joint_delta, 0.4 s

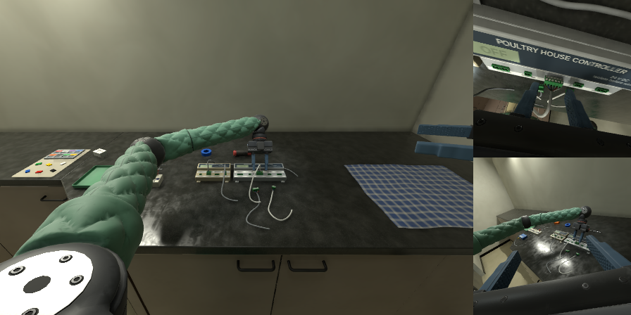R joints 48 24 -18 125 -84 72 -10, 630 -20 382, 5 98 -17, 100 -6 -2, 110. L joints 73 55 -72 80 114 -109 -113, 780 426 55, -49 -37 -79, 61 -79 0, 44. Torso joints 615. Camera 136 59 539, 68 53 -50, 61 -79 0

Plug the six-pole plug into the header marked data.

R499500500501500500500500 L503500501499501496501500
